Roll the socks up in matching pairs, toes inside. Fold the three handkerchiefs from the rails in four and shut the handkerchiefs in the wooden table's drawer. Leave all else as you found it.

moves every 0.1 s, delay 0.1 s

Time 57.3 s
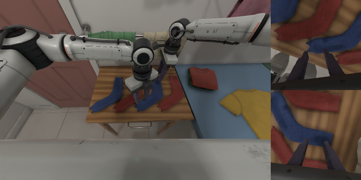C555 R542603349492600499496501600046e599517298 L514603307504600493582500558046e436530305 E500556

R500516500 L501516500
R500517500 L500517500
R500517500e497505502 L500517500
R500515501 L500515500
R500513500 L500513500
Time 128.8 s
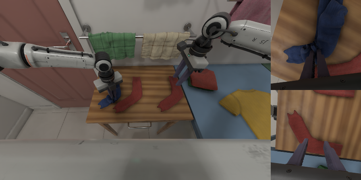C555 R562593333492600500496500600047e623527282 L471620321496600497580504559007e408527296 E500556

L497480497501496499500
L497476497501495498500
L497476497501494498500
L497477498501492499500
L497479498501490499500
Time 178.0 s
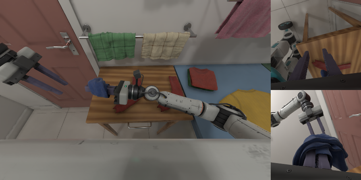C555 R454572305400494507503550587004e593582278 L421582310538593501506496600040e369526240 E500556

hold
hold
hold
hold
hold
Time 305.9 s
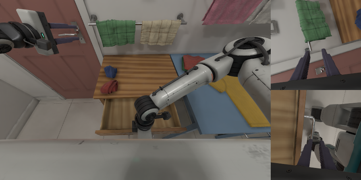C555 R513624262499597476503476403021e579533305 L433547369528535589489594467036e371528247 E500556

R499474532511500501500 L502499503498499500500
R499474541512499502503 L503499504498498500503
R499474546512499502500 L505498505498498500500
R498474549511500502504 L505498505498499500500
R498474551511500502500e511478493 L504498506498499500500
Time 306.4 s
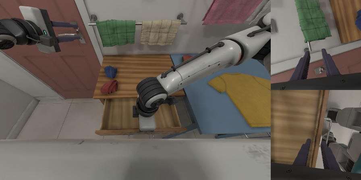C555 R513609281496600497504497400032e584519304 L434547371526537589490593464036e372527251 E500556

R498473551512499502504 L504498506498498500500
R498473549512499502500 L505498506
R498472545512500502500 L505498506498499500504
R499471542512500502500 L505498506497498500500
R499470541512500502505 L506497506497497500500
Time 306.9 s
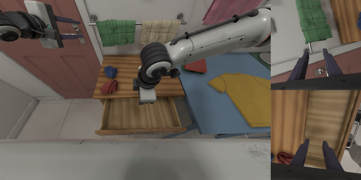C555 R511594307492598518505519402040e589509300 L436546374524541588491591460043e374526256 E500556

R499469540512500502500e505484493 L507498507497497500500
R498468540512499502500 L506498508496497500504
R498468539511499502500 L506498508496497500500
R498468539511500502504 L507497509497497500503
R499468540512500502500 L508497509497497500500
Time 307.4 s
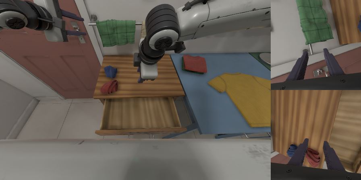C555 R510577329488591538505539408045e592502297 L440544378519547586494588454047e378524264 E500556

R498468539512500502503e501491496 L508497509496498500500
R498470538512500502500e499490496 L508497509496498500500
R498472538512499502500 L507497509497497500504
R497475538511499502500 L507497509497497500500
R497477537511500502504 L507497508497497500500
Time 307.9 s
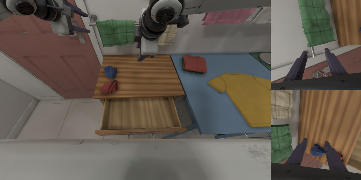C555 R509560351484580557503558419052e593498295 L444543383515552584496585448054e383521273 E500556

R496480536509500501500 L507498508497497500500
R495483535507500501500 L507498507497498500503
R495484535505500501500e490500504 L506497507497498500500
R496486534504500501500e489500504 L506497507497497500500
R496486533504500501500e488501504 L507497507497498500500
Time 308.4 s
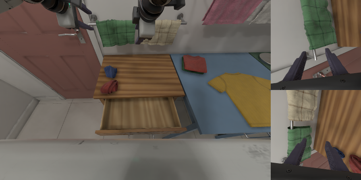C555 R507550371482571568502569428056e588498297 L448541388511557581499582442057e389518280 E500556

R495488533504499501503 L506498507497498501500
R495488533504499501500 L505498507497498500500
R494490533504500501504 L506498507497497500503
R494492533504500500500 L506497507497497500500
R496494525503500500500 L504498505
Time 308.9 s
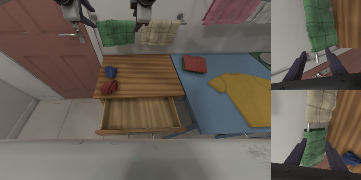C555 R504543389481566572501574433056e580500300 L451540392508562578502578438057e396515286 E500556

R498497511
L501500500500500500500
hold
R501500500
hold
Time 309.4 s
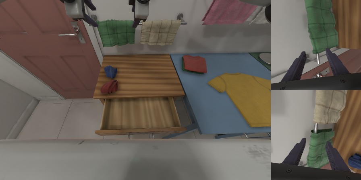C555 R503541395481565574501575434060e576502301 L452539393506564577502577436060e398514288 E500556

hold
R498507505501500500510 L499504504
R495514509501500500520 L499508508500500500497
R493518511 L500510511
R493517510501499500530e492508503 L500509511
